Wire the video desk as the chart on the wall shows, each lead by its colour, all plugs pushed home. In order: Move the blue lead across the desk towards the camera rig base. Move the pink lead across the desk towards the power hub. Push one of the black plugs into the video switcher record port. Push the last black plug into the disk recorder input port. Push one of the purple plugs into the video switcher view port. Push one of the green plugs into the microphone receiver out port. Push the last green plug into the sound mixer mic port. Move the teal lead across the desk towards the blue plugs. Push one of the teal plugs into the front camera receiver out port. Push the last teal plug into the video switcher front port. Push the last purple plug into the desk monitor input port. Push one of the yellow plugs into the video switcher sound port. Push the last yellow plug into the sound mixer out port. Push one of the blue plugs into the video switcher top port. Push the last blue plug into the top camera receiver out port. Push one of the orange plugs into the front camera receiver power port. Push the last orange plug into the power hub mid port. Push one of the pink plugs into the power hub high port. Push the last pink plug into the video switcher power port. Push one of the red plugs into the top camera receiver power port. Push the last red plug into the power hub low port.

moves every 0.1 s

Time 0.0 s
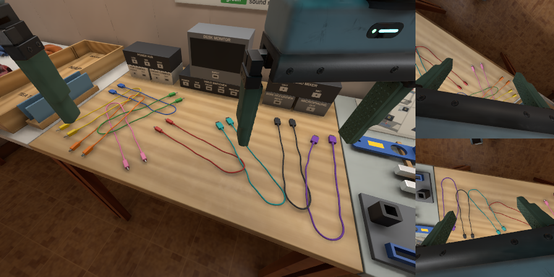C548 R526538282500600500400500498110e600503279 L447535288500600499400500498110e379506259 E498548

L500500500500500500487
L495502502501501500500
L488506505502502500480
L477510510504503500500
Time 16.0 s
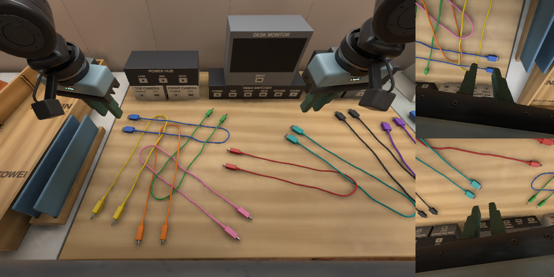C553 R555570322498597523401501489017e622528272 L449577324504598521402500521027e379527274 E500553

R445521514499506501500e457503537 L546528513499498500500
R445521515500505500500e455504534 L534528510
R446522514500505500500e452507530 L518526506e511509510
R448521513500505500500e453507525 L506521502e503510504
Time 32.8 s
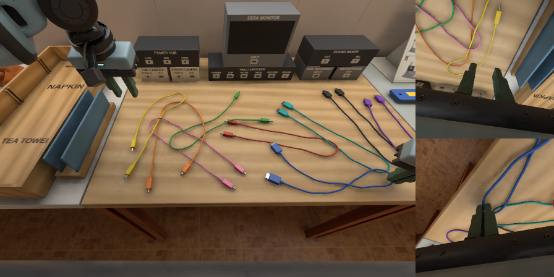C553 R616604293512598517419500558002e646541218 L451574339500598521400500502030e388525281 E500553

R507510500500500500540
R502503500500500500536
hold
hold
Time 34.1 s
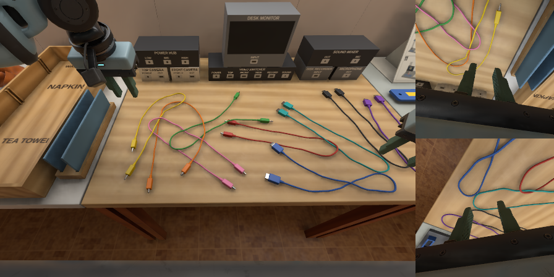C553 R606586301512598517420500560045e645538231 L451575339500598521400500502030e388525282 E500553

R452481531500505500500
R451484531500505500500
R450484532500504500500
R450485532500504500500
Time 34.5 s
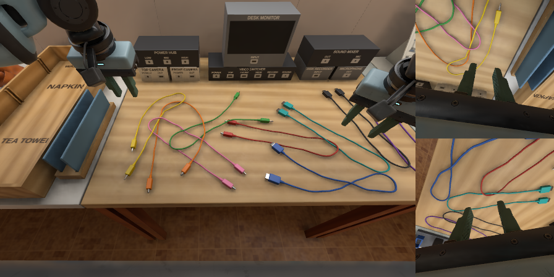C553 R584577315514598516425500566045e634531256 L451574339500598521400500502030e388525281 E500553

R451485531500504500500e462483547
R454486529500504500500
R459487525501504500500
R469491519
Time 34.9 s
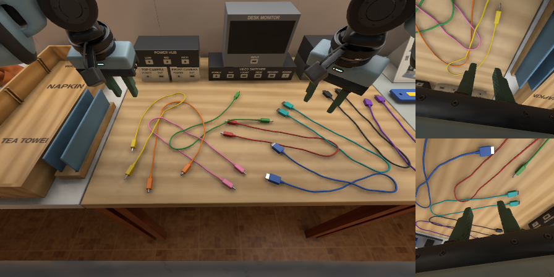C553 R565571328515598514429501571045e618525275 L451574339500598521400500502030e389525281 E500553

R480494513501501501500
R490497506
R497499502500501500500
hold
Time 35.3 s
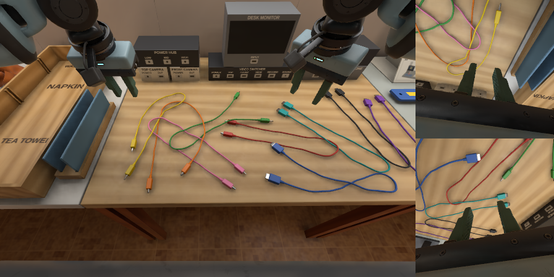C553 R559569331515598514430500572045e612524279 L451574339500598521400500502030e388525281 E500553

hold
R490503502499500501506 L503509503500500500487
R477506505498502502511 L507518506
R462511509497503503500 L510529508
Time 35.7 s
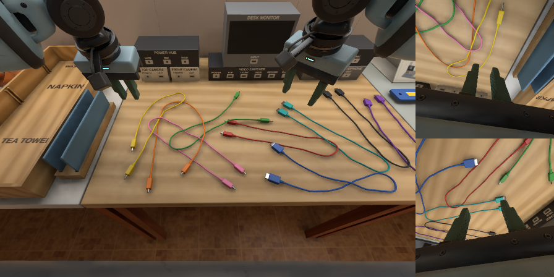C553 R554570333514598513431500573056e609524282 L453578340500598521400500502017e390527283 E500553

R449515512497504504500e461504523 L510535508500499500500
R441518513496505505500e453505524 L506532505
R438518513496506505500e448509523 L502522502
R436518514496506506500e445512519 L501512500
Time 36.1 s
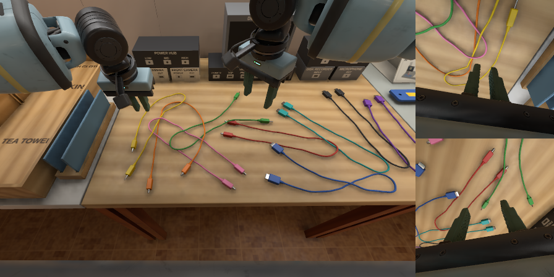C553 R530578338508600506437500578056e589527292 L456591343500598521400500501017e393533285 E500553

R438520514496505506500e444515515
R449521512497504505500e453514509
R463522508498503504500
R480522505 L500500500
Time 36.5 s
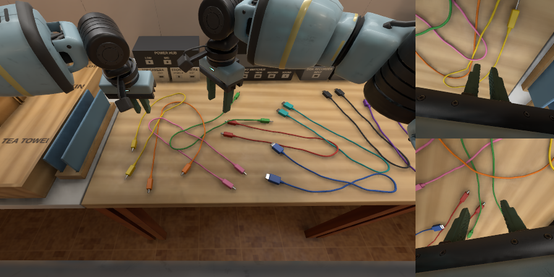C553 R510586343502600500442501581056e568534297 L456592343500598521400500501017e393533285 E500553

R493521502500501501500
R500512501
hold
hold
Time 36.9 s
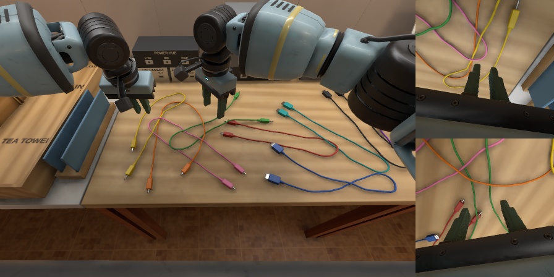C553 R506593344500600500443500582056e566537297 L456592343500598521400500501017e392533285 E500553

R500500500
R500502500 L500502500500501500500
R500509500 L500509500500504500500
R500517500 L501517501500507500500
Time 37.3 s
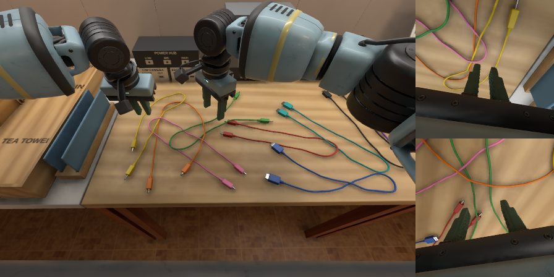C553 R506595344500600500443500582056e567538297 L456595343501598521400500505017e392534285 E500553

R500525500 L502525501500508500500
R500528500 L502528501500507500500
R500525500 L501525500500504500500e501509501
R500518500 L500518500
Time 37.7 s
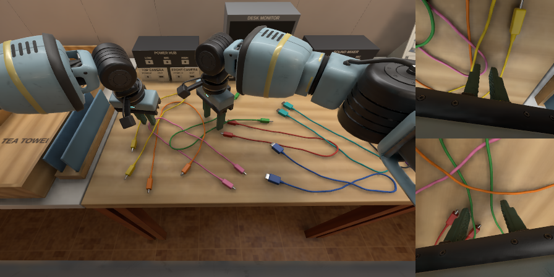C553 R506606344500600500443500582056e566544297 L456606343503598521401500513017e393539286 E500553

R500509500 L500509500
R500503500 L500503500
hold
hold
R500501500500500500460 L500500500500500500483
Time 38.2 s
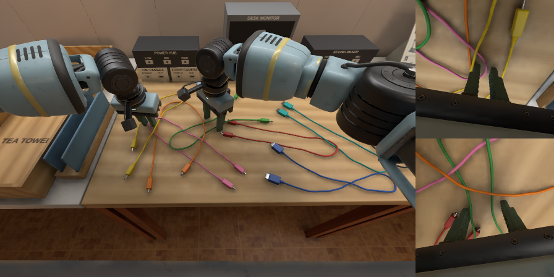C553 R506607344500600500443500582055e566545297 L456607343503598521401500513017e393540286 E500553

R500501500500500500460
R500501500500500500460
R500501500500500500463
hold
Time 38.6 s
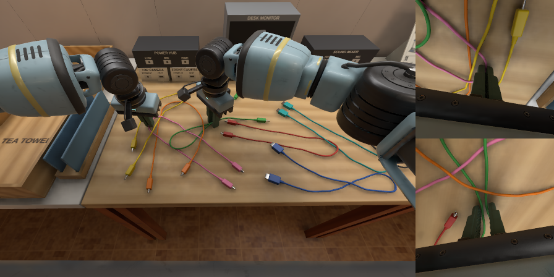C553 R506607344500600500443500582016e566545297 L456607343503598521401500513002e393540286 E500553

hold
hold
hold
L499499500
L498490501
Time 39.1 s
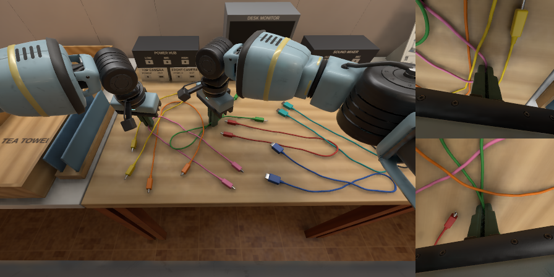C553 R506607344500600500443500582003e566545297 L456607343503598521401500513002e393540286 E500553

R500500500 L496480502
R500499500 L489471505
R500498500 L481467508
R500496500 L478463510e493482494
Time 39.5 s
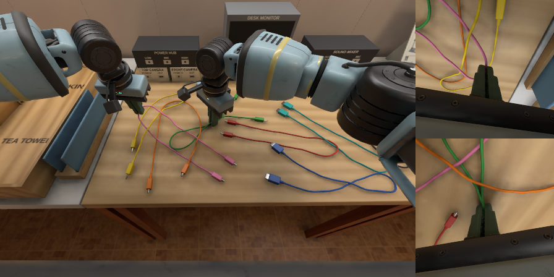C553 R506607344500600500443500582003e566545297 L451596345503598521401500513002e390535284 E500553

R500496500 L480462508
R500496500 L485461507
R500496500 L489459506
R500496500 L492457505
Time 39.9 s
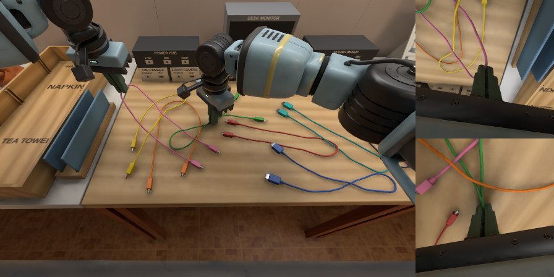C553 R506605344500600500443500582003e567544297 L444576349503598521401500513002e388528282 E500553

R501496500 L494457504e504481499
R501497500 L495457502e506480500
R500497500e499495500 L496457502e507480498
R500498500 L497457501e507481499
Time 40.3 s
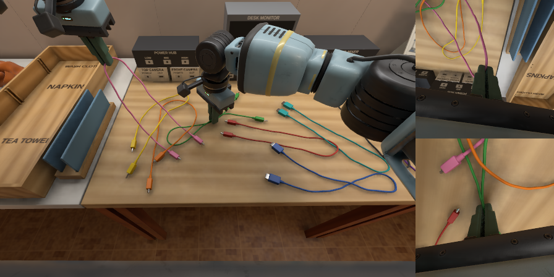C553 R506603344500600500443500582003e567543297 L442557350503598521401500513002e390520281 E500553

R500497501 L498456500e508481499
L499457499e509481499
R501499500 L500457498e511480499
R501500500 L502456497e513479499
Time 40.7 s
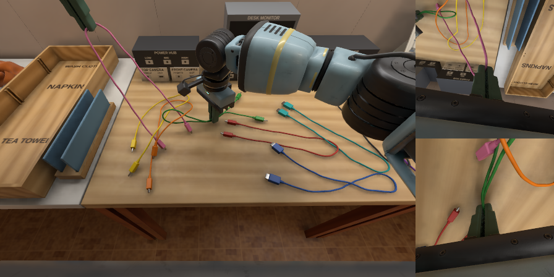C553 R507603344500600500443500582003e567542297 L442540349503598521401500513002e394511280 E500553

R502500500 L502457496e514479499
R502501501 L504457495e516478499
R501502501 L505459495
R501502501 L505466495
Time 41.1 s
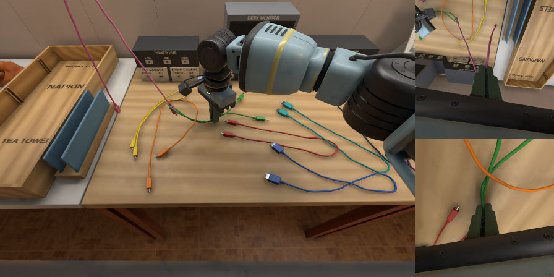C553 R507604345500600500443500582003e567542297 L443519347503598521401500513002e401502280 E500553

L503476496
L501487499
hold
L500500500
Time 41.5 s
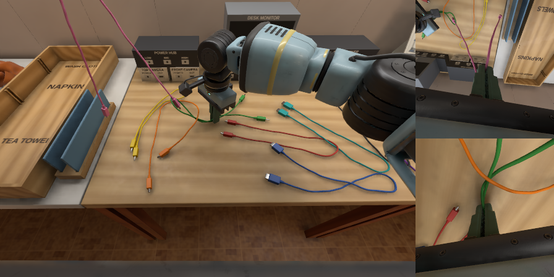C553 R507604345500600500443500582003e567542297 L444515346503598521401500513002e404499280 E500553

hold
hold
hold
hold
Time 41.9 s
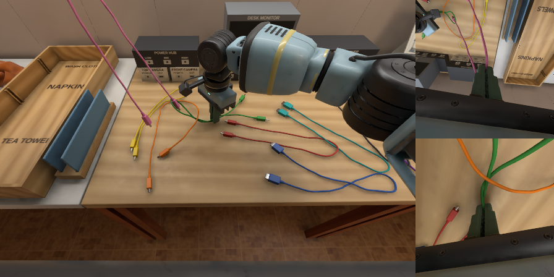C553 R507604345500600500443500582003e567542297 L444515346503598521401500513002e404499280 E500553

hold
hold
hold
hold
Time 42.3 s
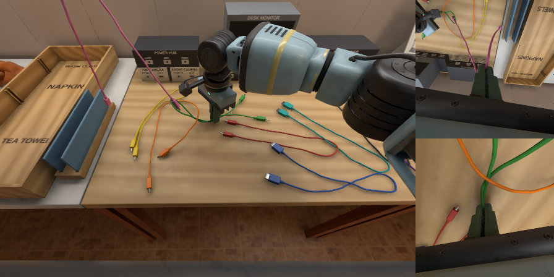C553 R507604345500600500443500582003e567542297 L444515346503598521401500513002e404499280 E500553

hold
hold
hold
hold
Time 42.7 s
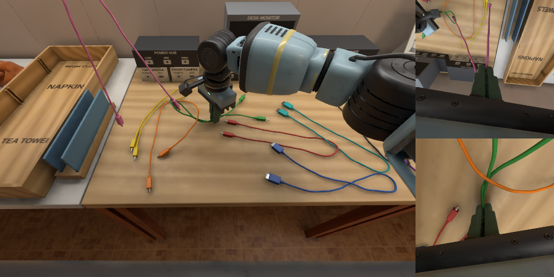C553 R507604345500600500443500582003e567542297 L444515346503598521401500513002e404499280 E500553

hold
hold
hold
hold
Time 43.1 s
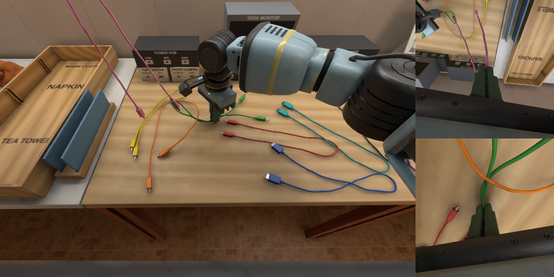C553 R507604345500600500443500582003e567542297 L444515346503598521401500513002e404499280 E500553

hold
hold
hold
hold
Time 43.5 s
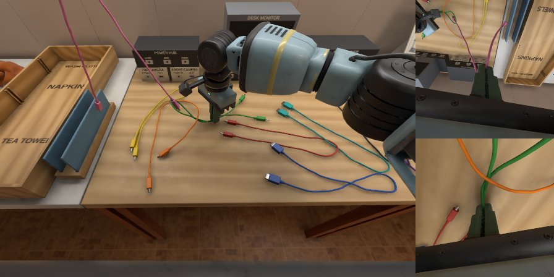C553 R507604345500600500443500582003e567542297 L444515346503598521401500513002e404499280 E500553

hold
hold
hold
hold
